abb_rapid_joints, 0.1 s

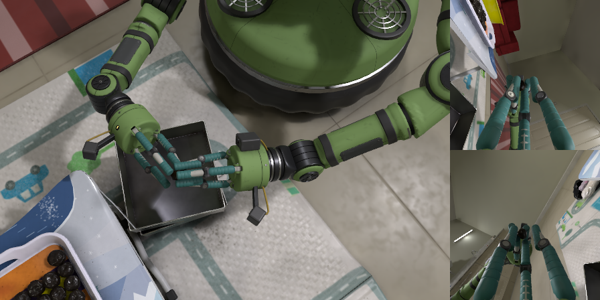R joints 13 24 8 87 117 -57 133, 578 -222 351, 63 75 21, 71 -45 -55, 29. L joints 74 7 -107 65 -110 -37 118, 581 -199 364, 34 -92 22, 19 29 94, 20. Torso joints 63. Camera 720 -103 1009, -29 -5 -96, -18 98 1
T_ROB_R: MoveAbsJ [13.5,24.2,8.0,87.3,117.1,-56.7,133.4], vmax, fine, tool0;
T_ROB_R: g_MoveTo 29.3;
T_ROB_L: MoveAbsJ [74.0,6.6,-107.0,64.5,-110.4,-36.8,118.5], vmax, fine, tool0;
T_ROB_L: g_MoveTo 20.0;
Set_torso [62.9];

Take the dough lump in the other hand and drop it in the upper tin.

T_ROB_R: MoveAbsJ [9.6,26.2,12.1,87.9,120.2,-60.1,132.3], vmax, fine, tool0;
T_ROB_L: g_MoveTo 19.9;
